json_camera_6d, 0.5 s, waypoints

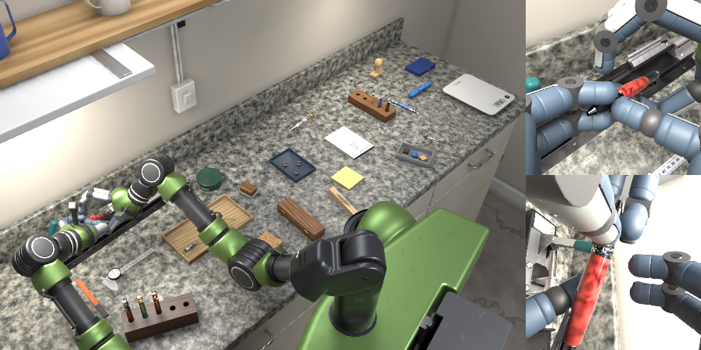R -469 105 1392, -97 26 0, -23 -85 -47, 22, tips 0 -20 129, 12 19 131, -12 19 131. L -452 117 1365, -17 -24 96, 99 -3 17, 0, tips 0 7 128, 12 -6 129, -12 -7 130. Base. Camera 1206, -1 -72 -70
{"right": {"position": [-0.469, 0.105, 1.392], "rotation": [0.125, 0.448, -0.885, -0.230, -0.855, -0.465], "gripper": 0.022, "thumb": [0.000, -0.020, 0.129], "index": [0.012, 0.019, 0.131], "middle": [-0.012, 0.019, 0.131]}, "left": {"position": [-0.452, 0.117, 1.365], "rotation": [0.015, -0.972, -0.236, 0.985, -0.025, 0.168], "gripper": 0.000, "thumb": [0.000, 0.007, 0.128], "index": [0.012, -0.006, 0.129], "middle": [-0.012, -0.007, 0.130]}, "base": [0.000, 0.000, 0.000]}

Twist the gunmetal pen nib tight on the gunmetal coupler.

{"right": {"position": [-0.469, 0.141, 1.413], "rotation": [0.210, 0.291, -0.933, -0.276, -0.898, -0.342], "gripper": 0.022, "thumb": [0.000, -0.020, 0.130], "index": [0.012, 0.019, 0.131], "middle": [-0.012, 0.019, 0.131]}, "left": {"position": [-0.452, 0.149, 1.382], "rotation": [-0.054, -0.995, -0.080, 0.969, -0.072, 0.235], "gripper": 0.001, "thumb": [0.000, 0.007, 0.128], "index": [0.012, -0.005, 0.130], "middle": [-0.012, -0.007, 0.130]}, "base": [0.000, 0.000, -0.001]}
